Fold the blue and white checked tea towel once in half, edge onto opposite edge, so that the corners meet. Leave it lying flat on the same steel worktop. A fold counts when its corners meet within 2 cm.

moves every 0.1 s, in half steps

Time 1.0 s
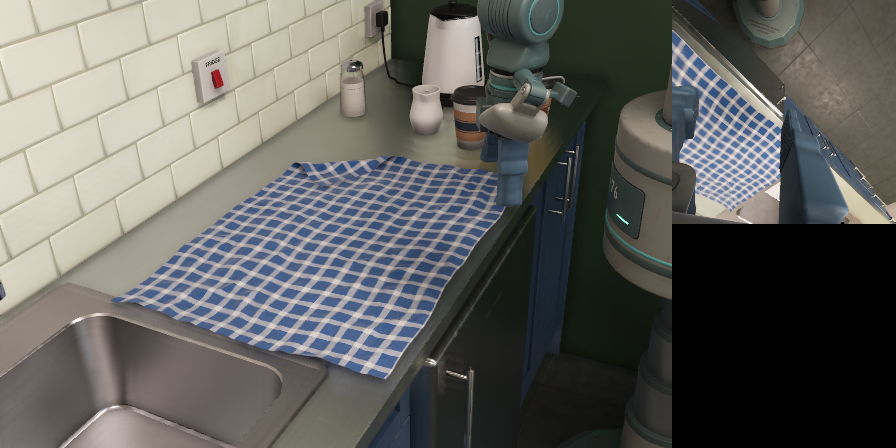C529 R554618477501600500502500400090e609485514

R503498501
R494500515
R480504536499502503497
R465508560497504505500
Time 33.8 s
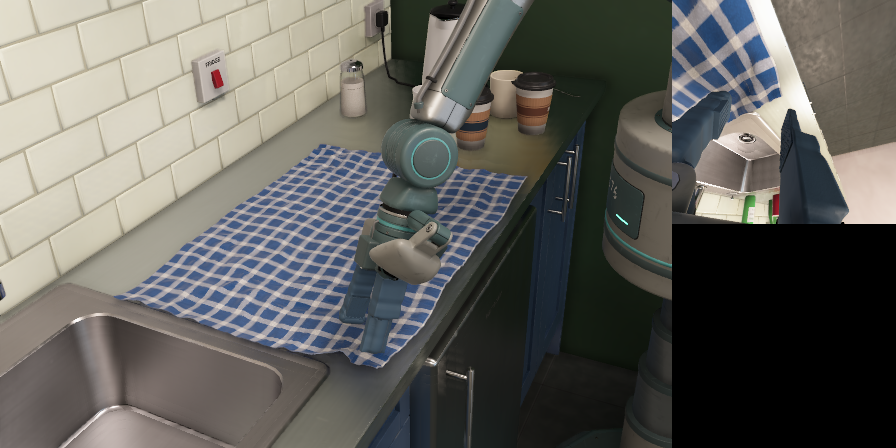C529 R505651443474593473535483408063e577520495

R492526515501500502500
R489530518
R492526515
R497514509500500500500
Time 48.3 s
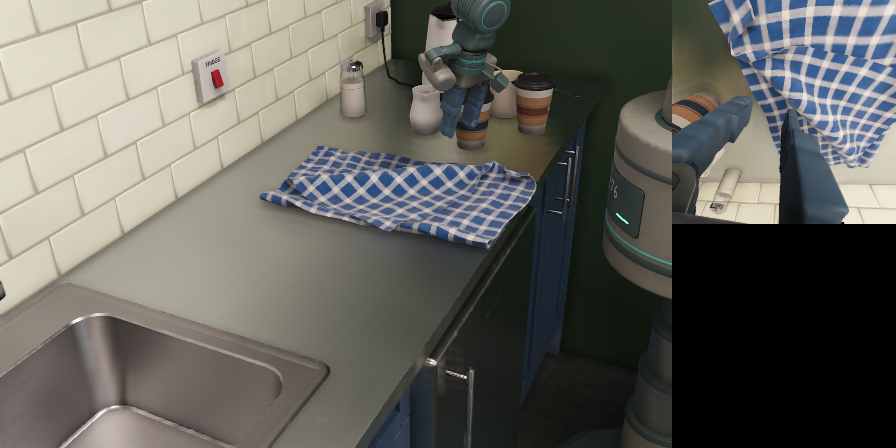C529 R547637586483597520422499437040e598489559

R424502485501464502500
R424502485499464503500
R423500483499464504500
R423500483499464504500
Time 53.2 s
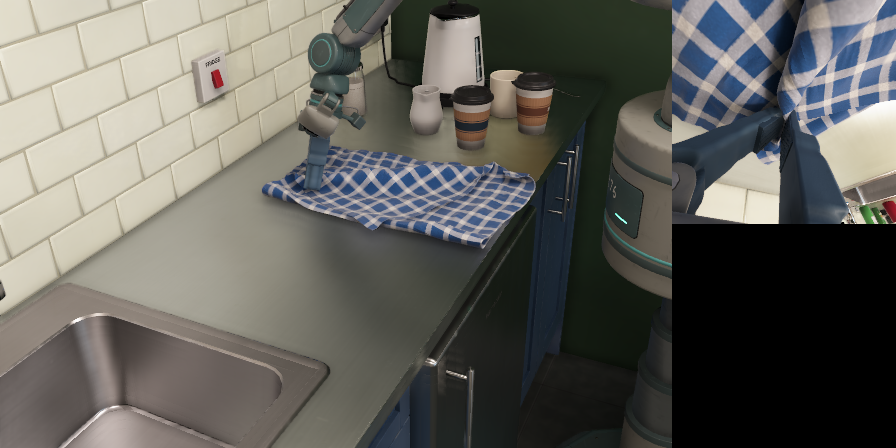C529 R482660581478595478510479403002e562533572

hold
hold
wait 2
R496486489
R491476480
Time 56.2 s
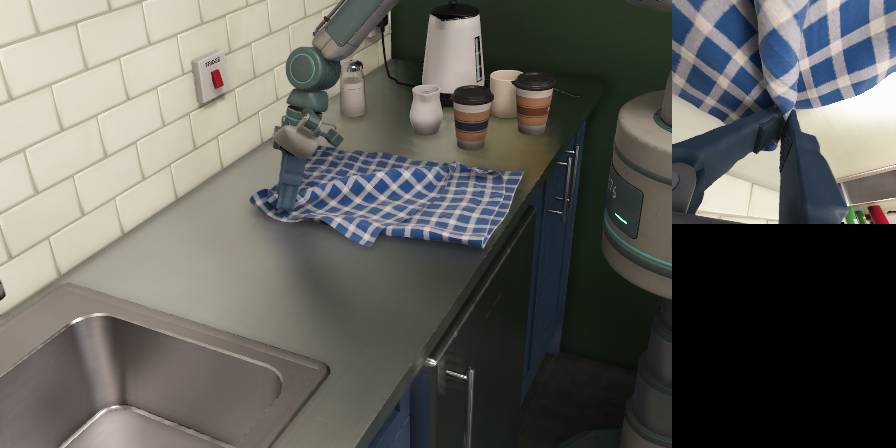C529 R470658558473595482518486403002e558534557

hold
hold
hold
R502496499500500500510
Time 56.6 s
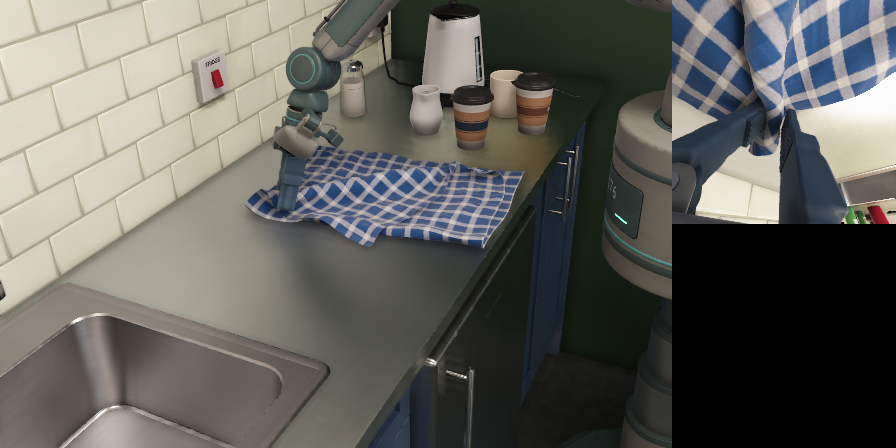C529 R470658558474595482518486403020e558534557

hold
hold
hold
R501478497
R503458497
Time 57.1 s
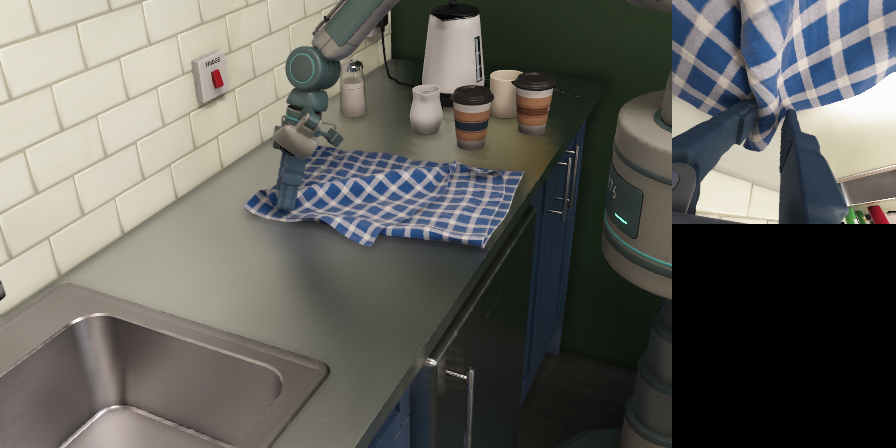C529 R470657558474595481518486403030e558533557

R506436494
R512430485503502501506
R528438463503506501500
R543456439503512503511
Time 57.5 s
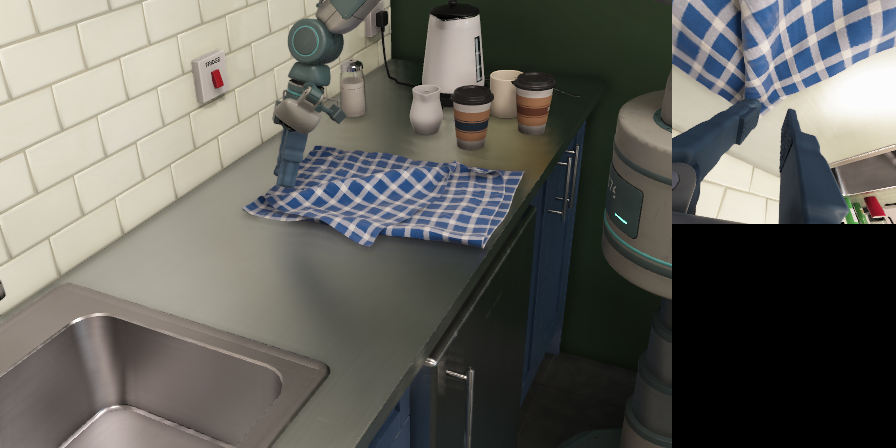C529 R472644555472595483517487402031e564522554

R552470428503514503500
R552474428503514503504
R547480438501512502500
R538482450501510502500
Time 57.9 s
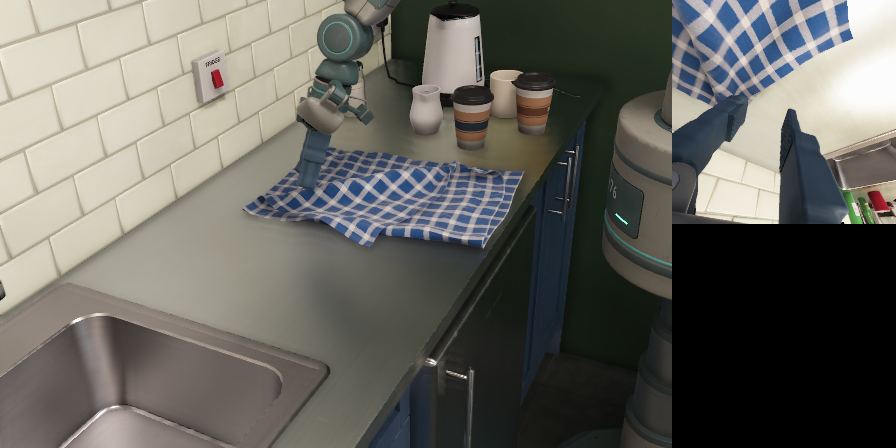C529 R483639540469594488507490401045e571511545

R522490472
R509494489
hold
R503498501500500500500
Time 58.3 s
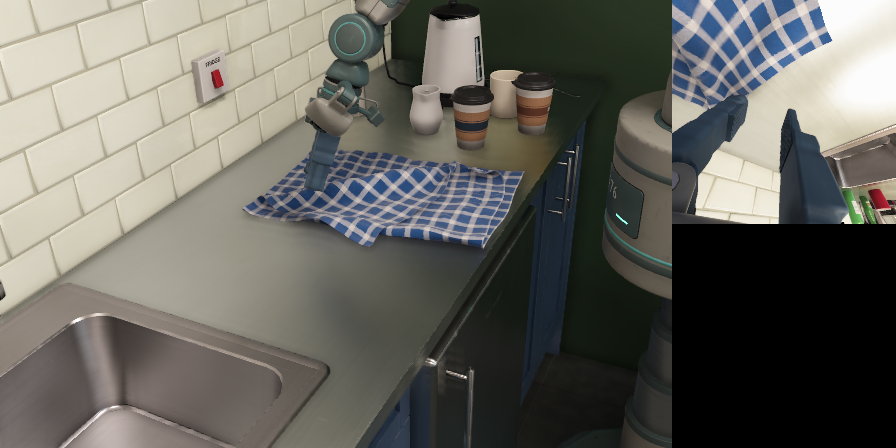C529 R485638537468594489505490401045e572508542

hold
hold
R516506492502500499503
R532516483504500501505
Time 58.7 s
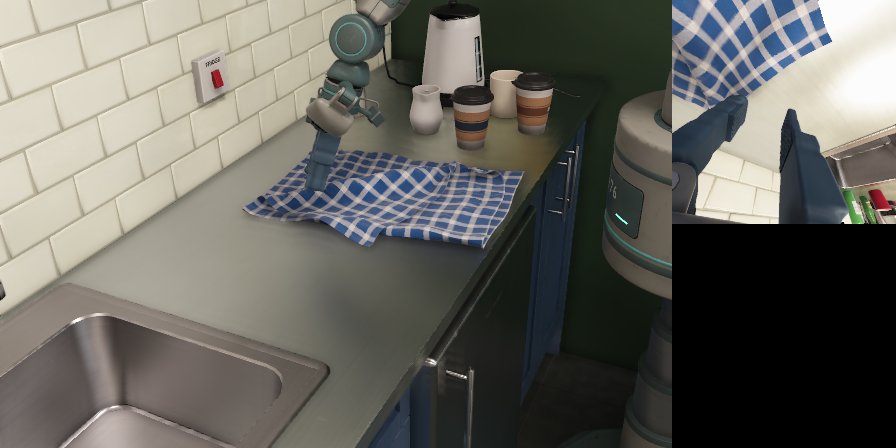C529 R486639536468594489505490401046e573508542

R548524474505502503500
R557530469507502502504
R563534467507502502500
R563534467507502502503
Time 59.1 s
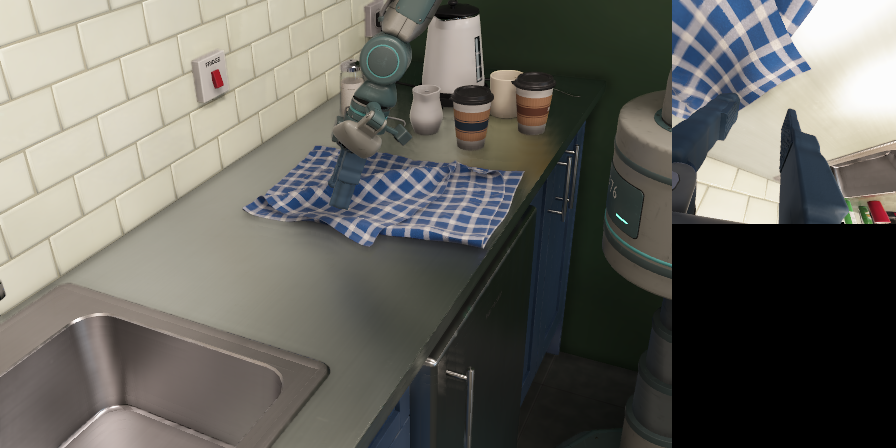C529 R497645530467594494503495400054e574506537

R554528472506502500500
R542522480504502501500
R529516486
R515506493
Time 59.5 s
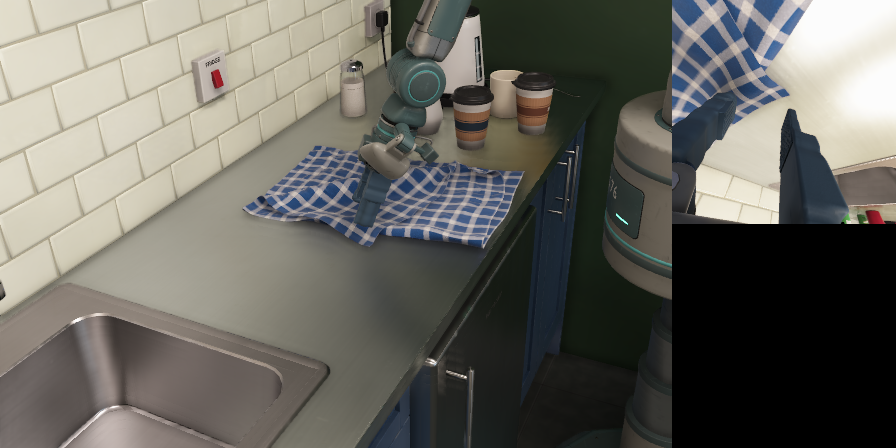C529 R506650526466594497502498400057e575506532

R505500496502500499500
hold
hold
R504498501
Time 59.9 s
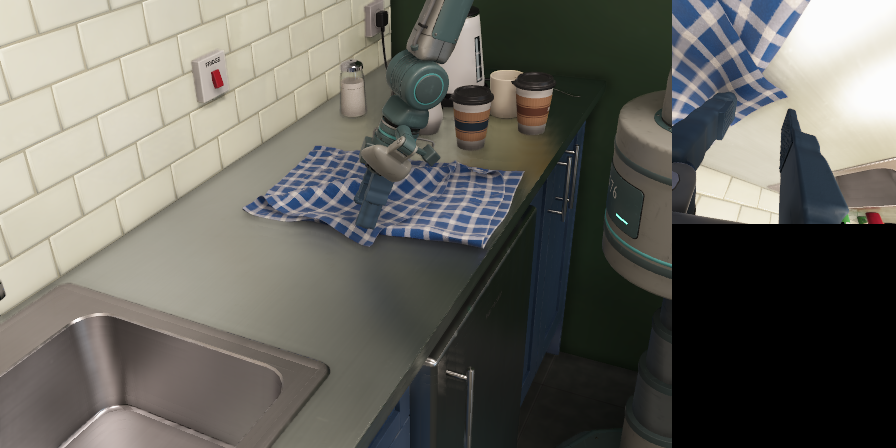C529 R506651525466594498502499400057e575507532

hold
hold
hold
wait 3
R504500501
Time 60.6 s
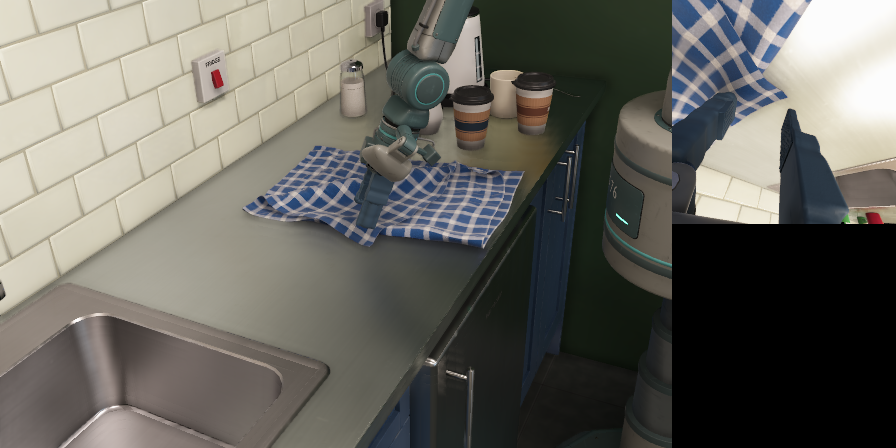C529 R506651525466594498502499400057e575506532

hold
hold
hold
R498504507503502495500
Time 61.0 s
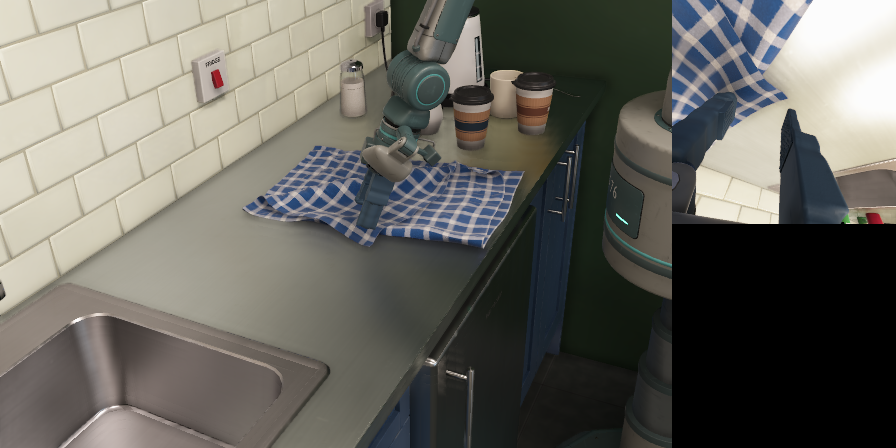C529 R506651526466594498502499400057e575507532

R496512512506506487503
R494524515514508485500
R496530512520508489500
R498530507520508496500
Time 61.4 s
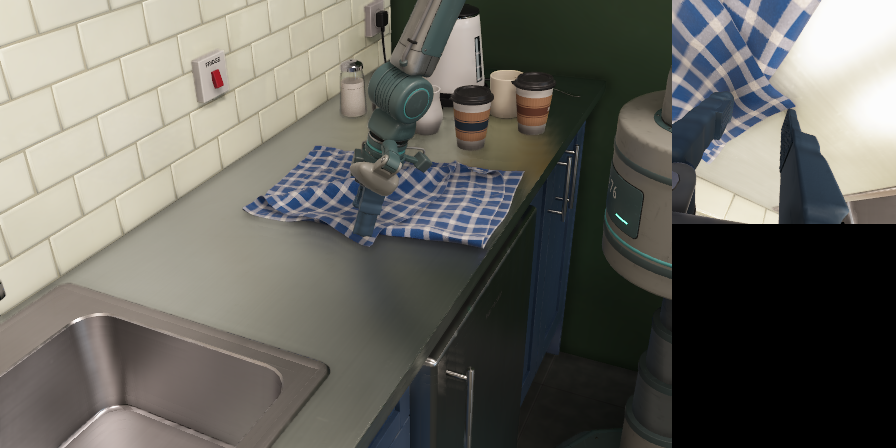C529 R505657528475596510497509400060e571512530

R501524502516506499500
R503512501
R503504501504500501500
hold
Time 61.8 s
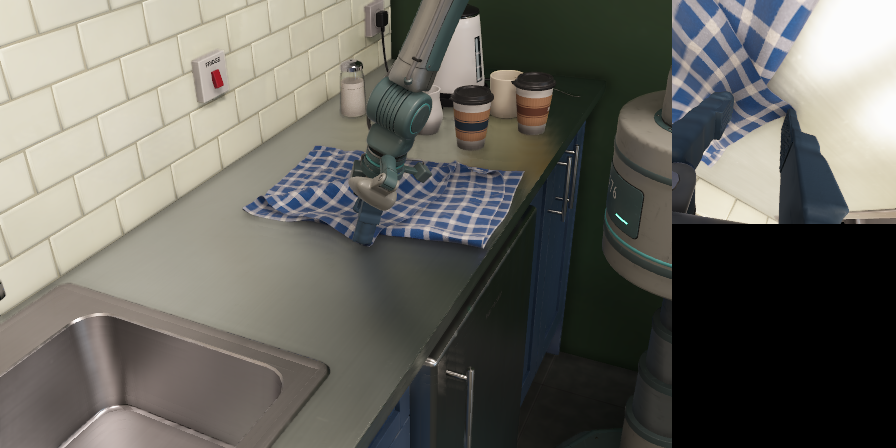C529 R505660528476596516496515401060e568515526

hold
hold
R503502501
R503506501
R503510501
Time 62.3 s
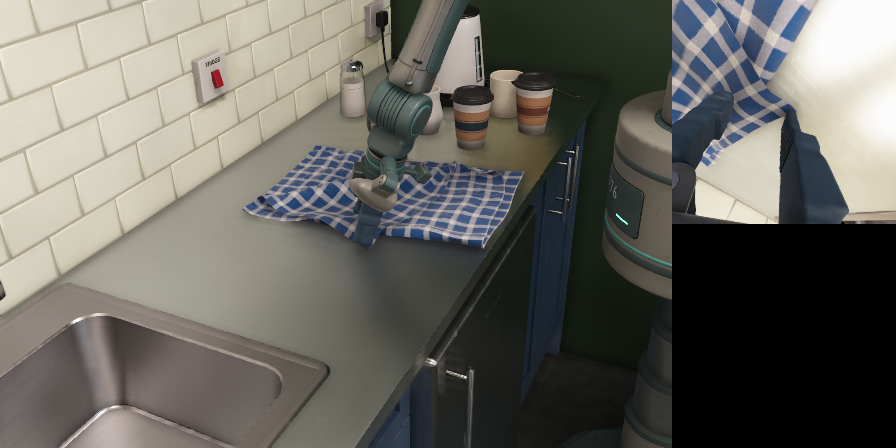C529 R505660528476596516496515401060e568516526

R503510501
R503510501
R503498501
hold
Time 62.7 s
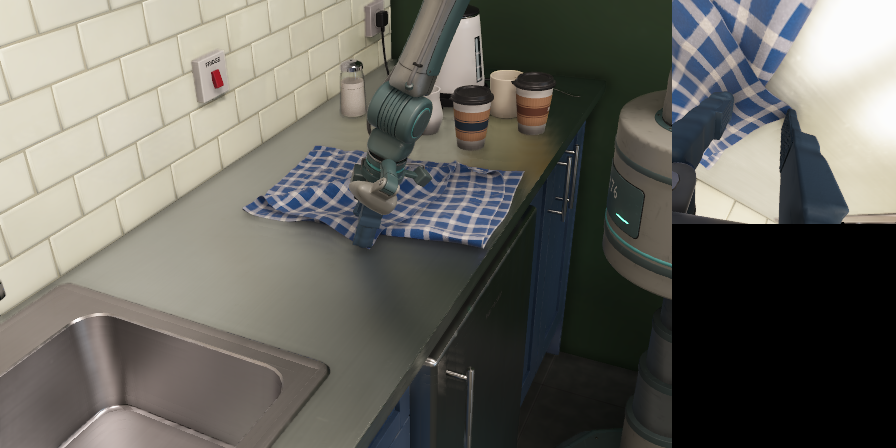C529 R505661528476596516496515401060e568516526

hold
hold
hold
hold
R492500488498500501500
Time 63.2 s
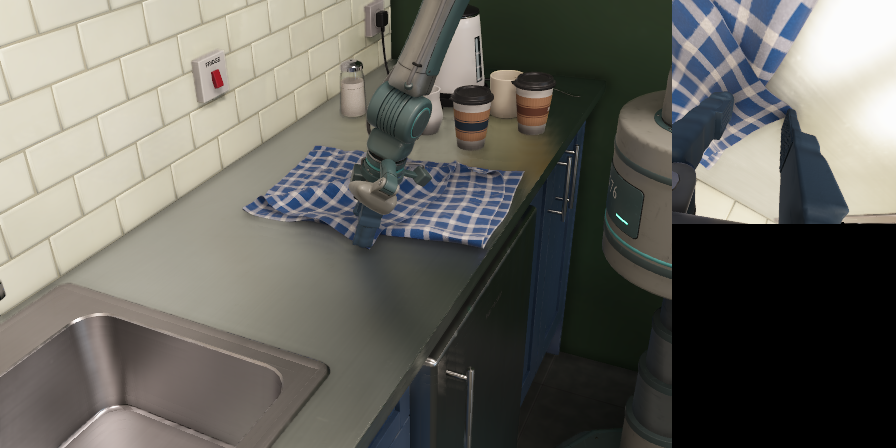C529 R505661528476596516496515401060e568516526

R480502477496500501500
R473502469496500501500
R473502469496500501500
R482500478496500501500
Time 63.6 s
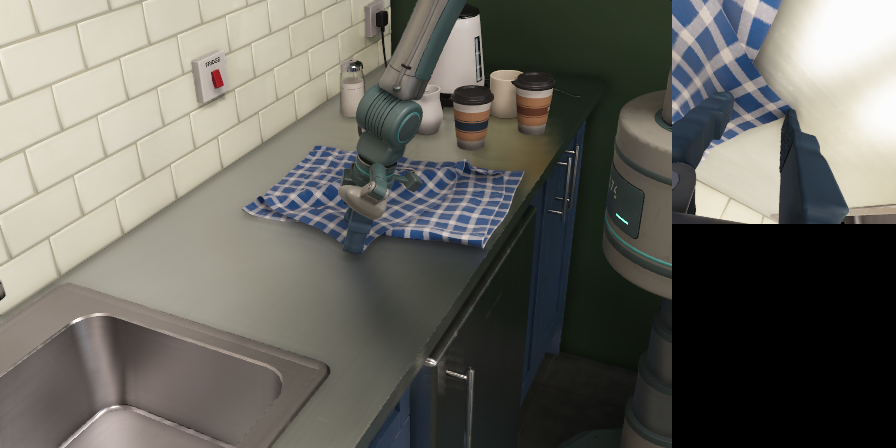C529 R500661523475596514495513401060e566519524

hold
hold
hold
hold
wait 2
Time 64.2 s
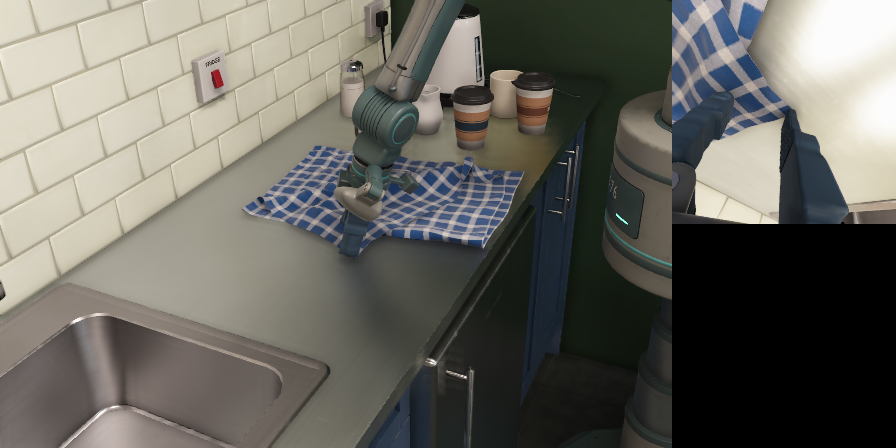C529 R499661522475596513495512401060e566519524

R501502497487496500500
R498504494477492499500
R497504499473492501500
R498504501475494502500
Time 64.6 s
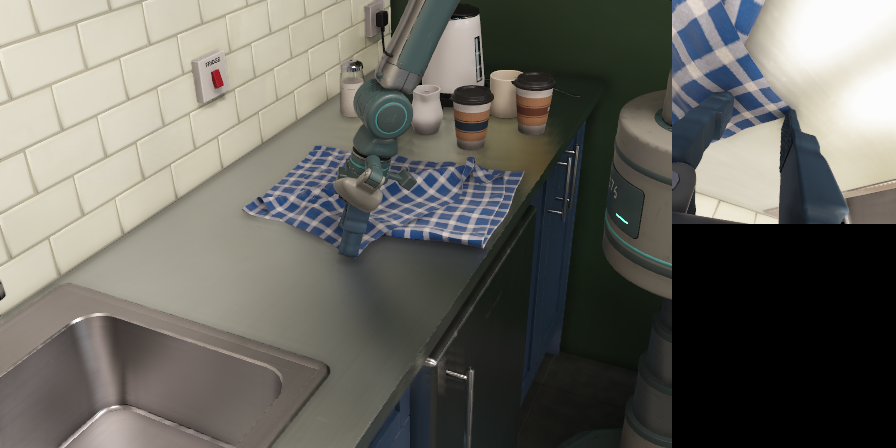C529 R498661521475597498500497400060e566518528

R499504503479496501489
R499504511488496502500
R499504521496498501478
R501506529498500501500
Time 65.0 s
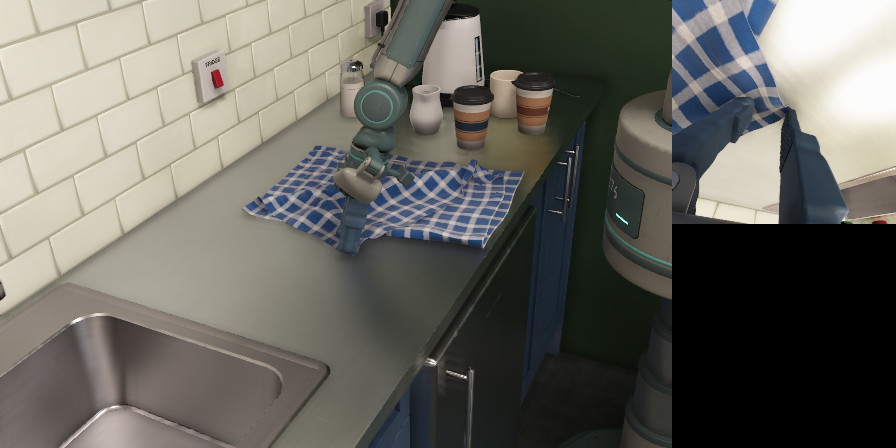C529 R498661524475596491502491400038e565518533

R501504529496500501492
R505506528494498500500
R504506524492498501494
R504506520489498499500
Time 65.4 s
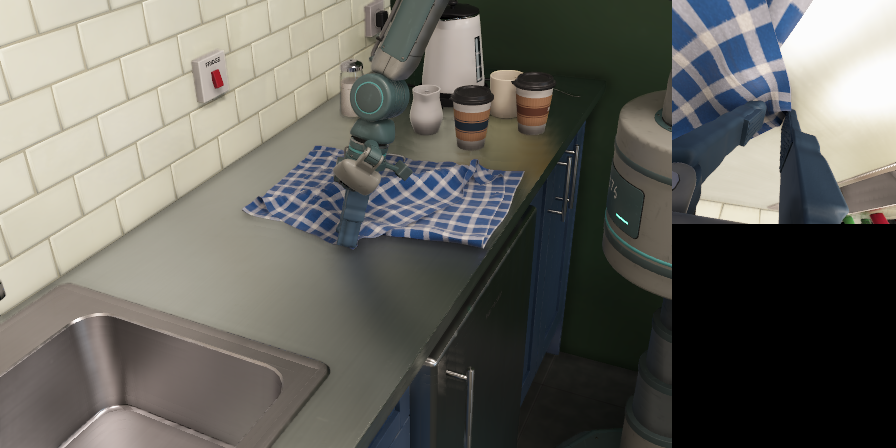C529 R498661528475596485503486401024e565518538

R504506518489498499495
R505506515487496500500
R502506514485496501496
R504506511484494501500
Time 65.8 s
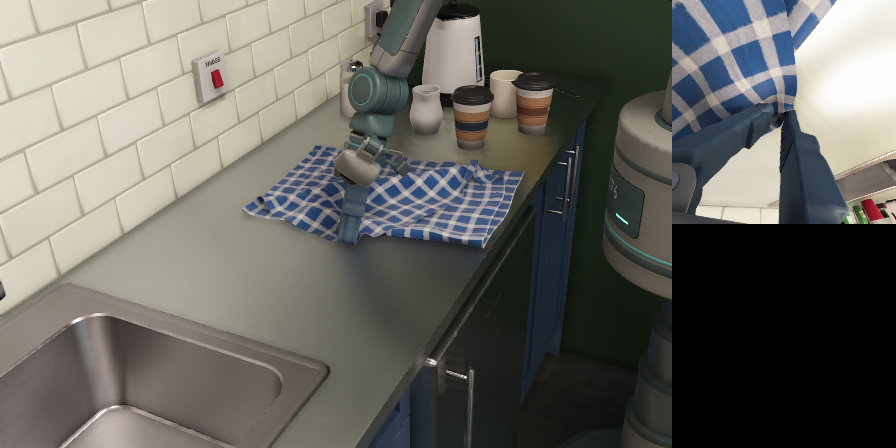C529 R498661531476594477504477403015e564519544

R502506512484494501497
R501506510482496502500
R503506508482496502488
hold
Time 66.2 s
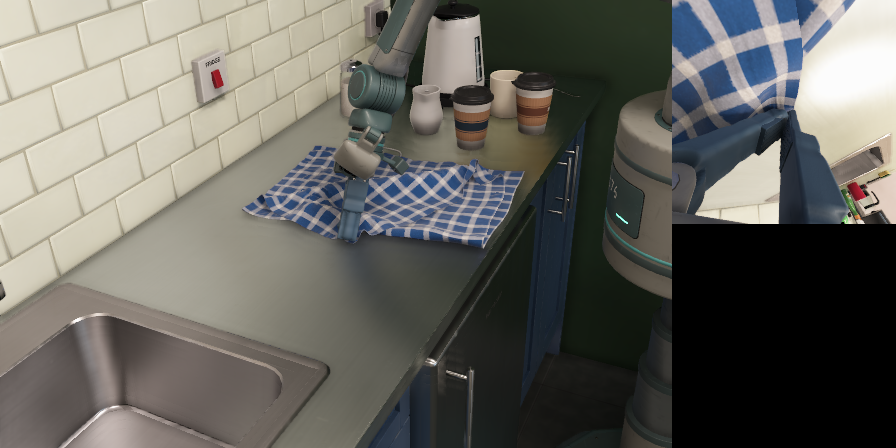C529 R498661533476590463508464407000e563522550

R503506503496498501500
hold
R503506501
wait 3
R503504495513504500500
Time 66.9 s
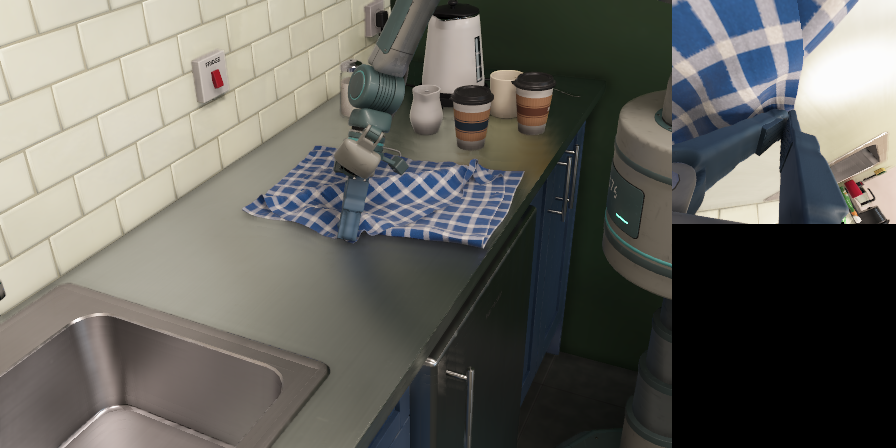C529 R498661533476589462509463408000e563522551

R503504489525506498512
R502504480533508498500
R500504475534508499520
R499504471530508501500
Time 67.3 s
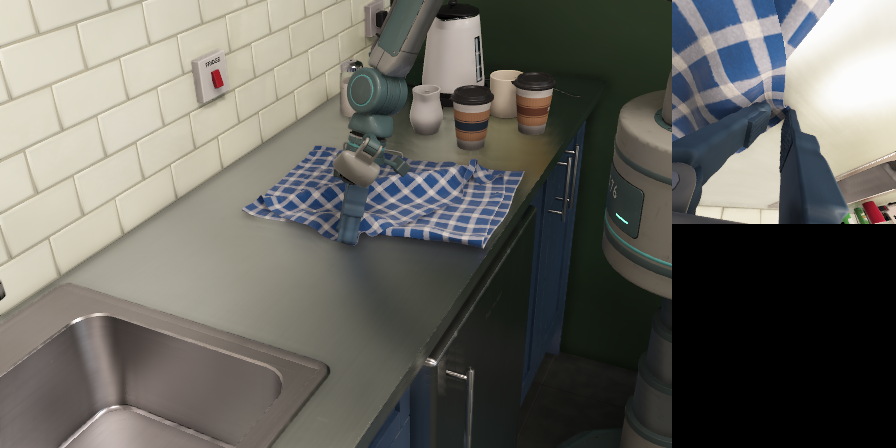C529 R498661530476595481504481402020e565519541

R499504473525506500500
R498502475523506501515
R498502473523506501500
R497502472523506501500
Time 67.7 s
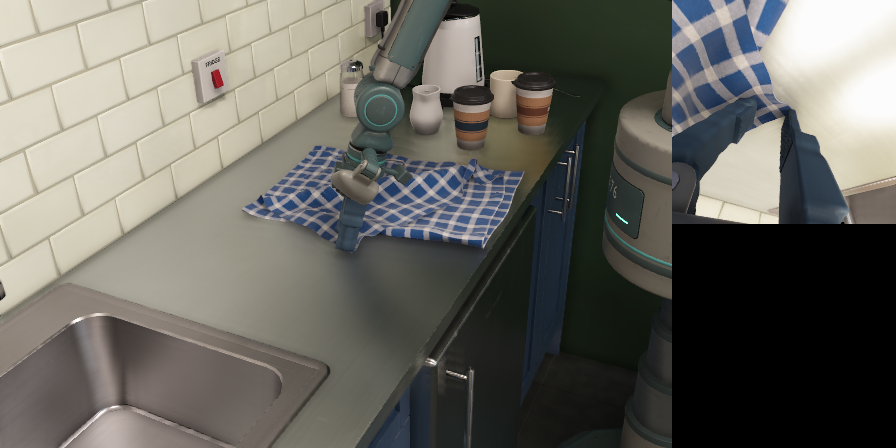C529 R497661524476597498499498400035e565519531

R498502473523506501515
R499500477521506501500
R498500482515504501511
R498500488511504503500
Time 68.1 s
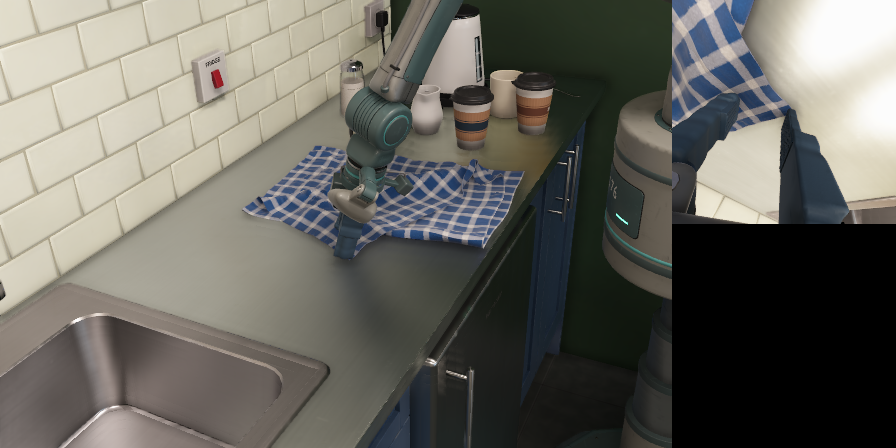C529 R496661520476596513496512401060e566520522

R500500494501500502500
R501502497487496500500
R503502501479494501500
R503504501475494502500
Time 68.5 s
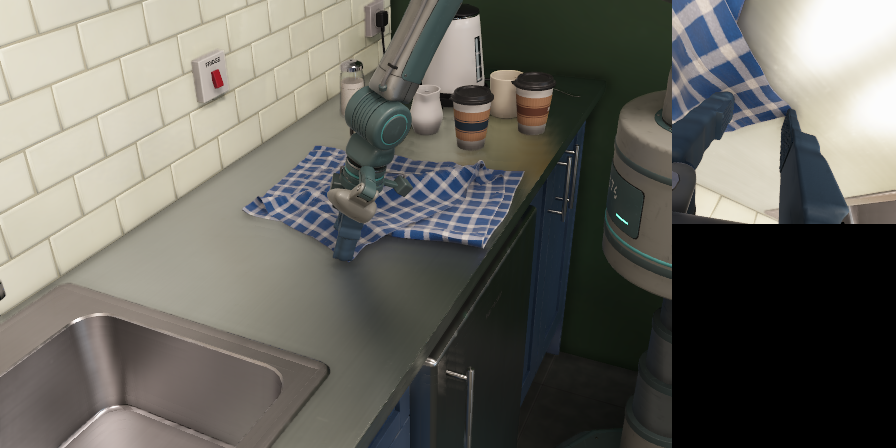C529 R496661518475597507497507400060e566520524

R503504501475494500500
R503504503475494500500
R501504502479494501500
hold
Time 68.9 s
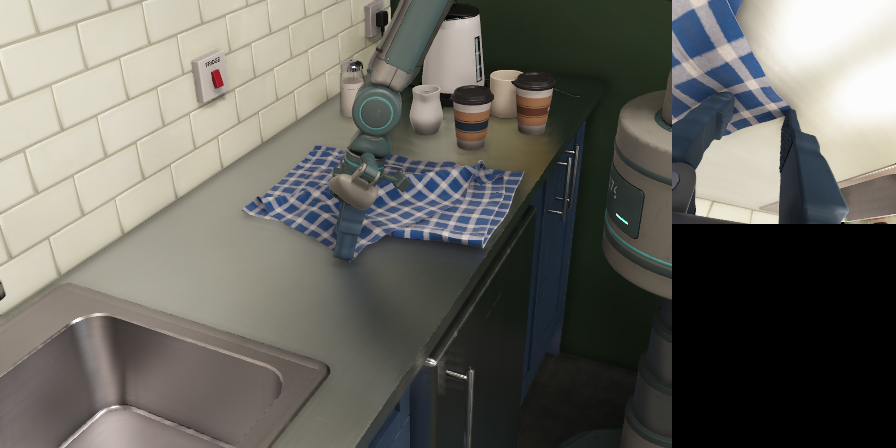C529 R496661518475596490501490400060e565519531

hold
R500504500498500501500
hold
hold
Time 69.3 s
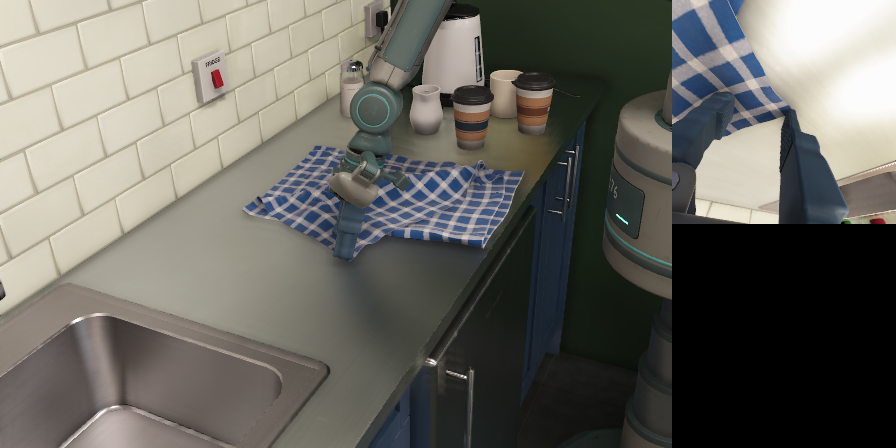C529 R496661519475596490502490401060e565519531

R502504499
R501504504498500501491
R502504514
R502504525498500501480
R503504528
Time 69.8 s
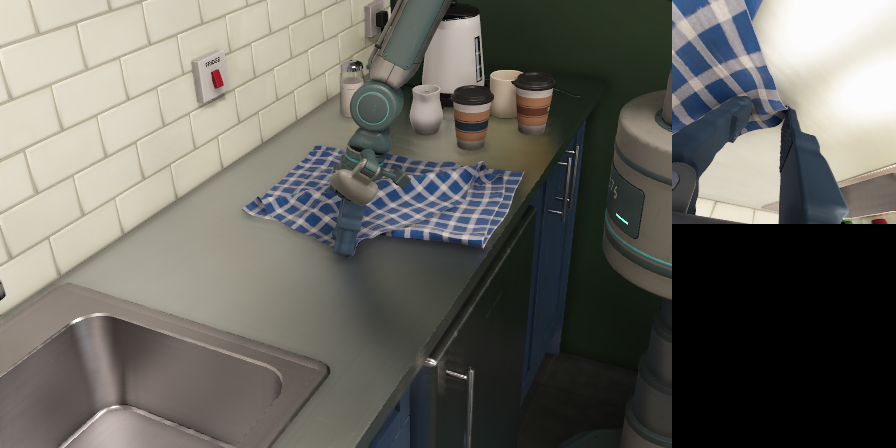C529 R496661522475596490502490401039e565519532

R502506525496500499490
R504506524494498500500
R502504520492498501500
R502504514
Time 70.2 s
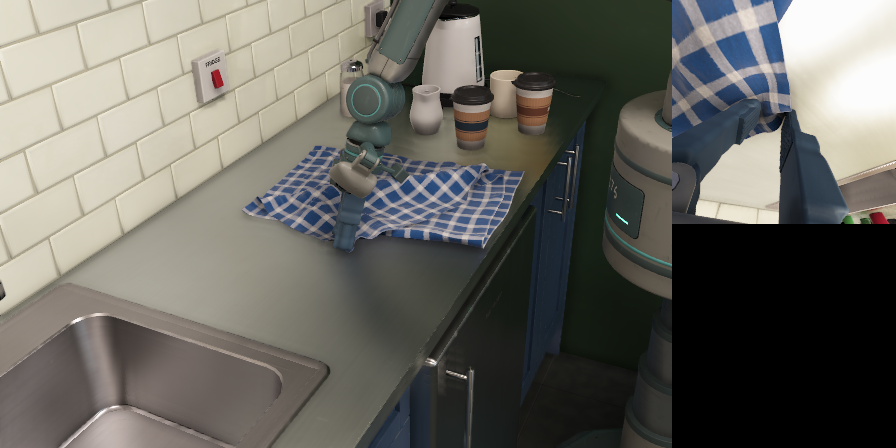C529 R496661526475596486503486401031e564519537

hold
hold
R503506509494498500492
R504506518485496499486
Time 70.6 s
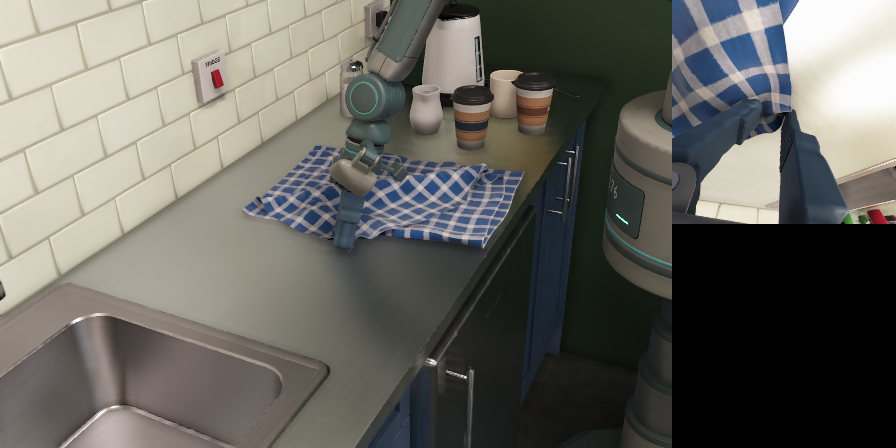C529 R496661527475595483503483401026e564519538

R504506520477494499500
R503506516475494502494
R502506514475494502500
R501506510477494501488
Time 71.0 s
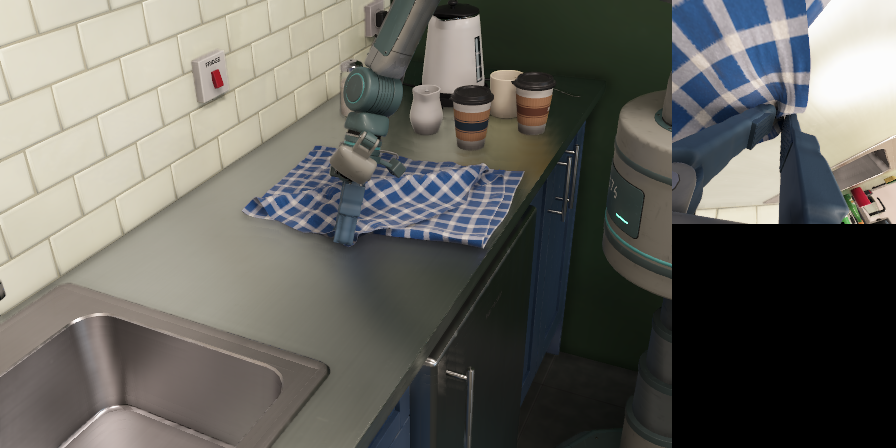C529 R496661530476591466507466406009e563522547

R502506506485496501500
hold
R502506499
hold
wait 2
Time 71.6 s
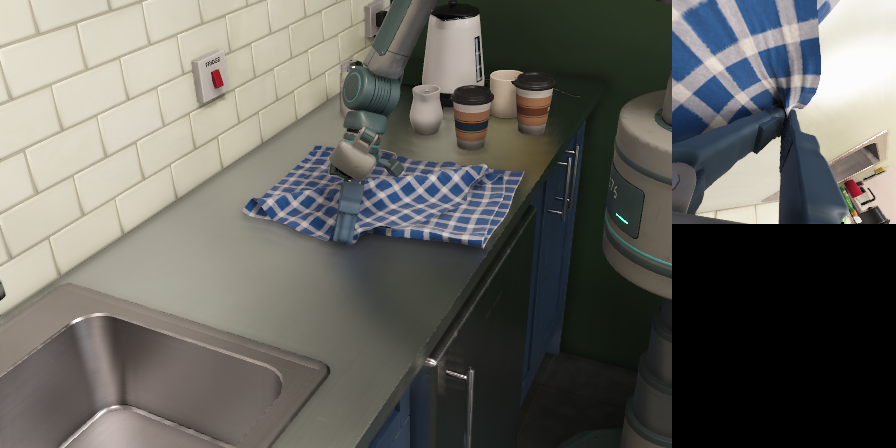C529 R496661530477589461509462408002e562523550

hold
R504494505509500501500
R506482513515502501500
R508464518523504501500
R510450524528506501500
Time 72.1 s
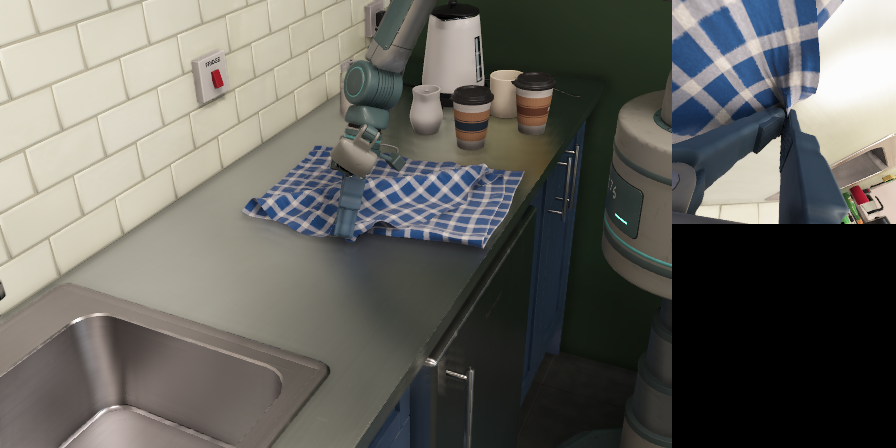C529 R497658533476592470507471405002e565519548

R509436535530504503500
R507430546528500501500
R503424560521494501500
R498422572516490503500
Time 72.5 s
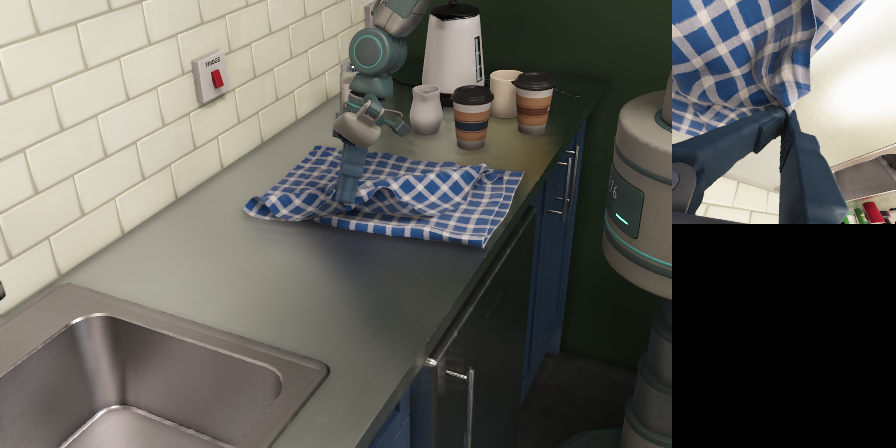C529 R498644542474596487508489401002e574507546

R500430582512486504500
R502440590510484505500
R502454596510484505500
R502464601513484506500
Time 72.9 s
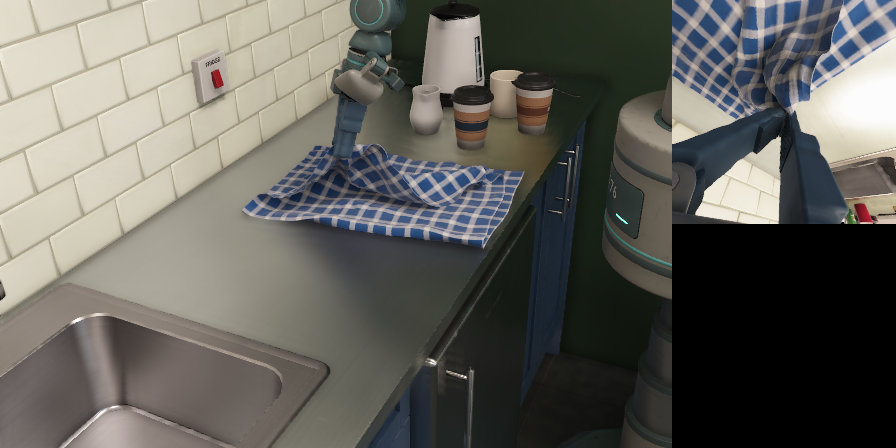C529 R497632560471595491519497402002e581501553

R500480603513484506500
R494492603513482506500
R489508602511482507500
R486522599511482509500
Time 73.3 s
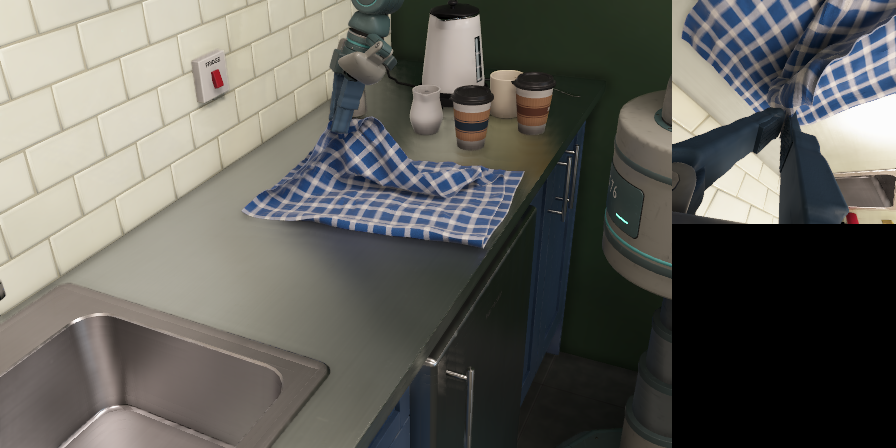C529 R496630582468595495531505405002e582503563

R487534588511486509500
R488540573509490508500
R490536554506492504500
R495528537503494503500
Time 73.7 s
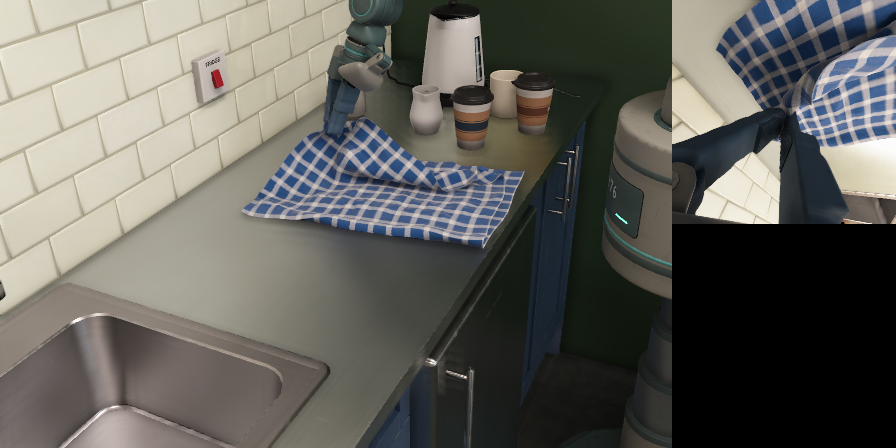C529 R493639598464593496539511409002e578510573

R498512520
R502502506503500501500
hold
hold
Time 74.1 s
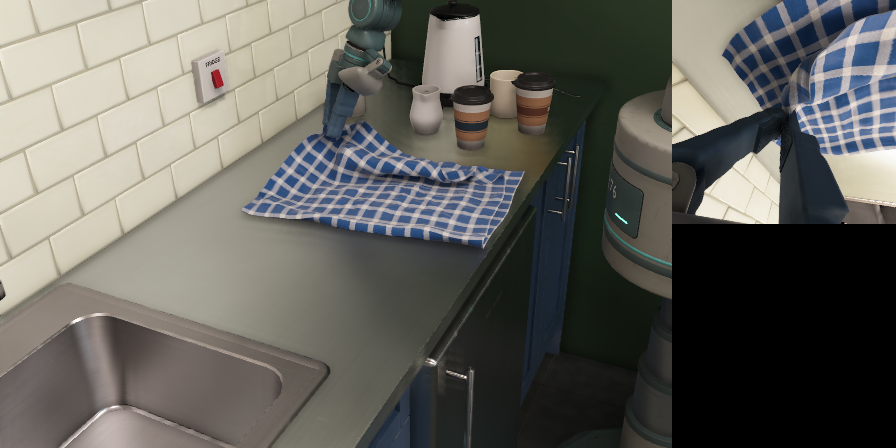C529 R492641601464593497540513409002e577512574

hold
hold
R501496497
R501496496
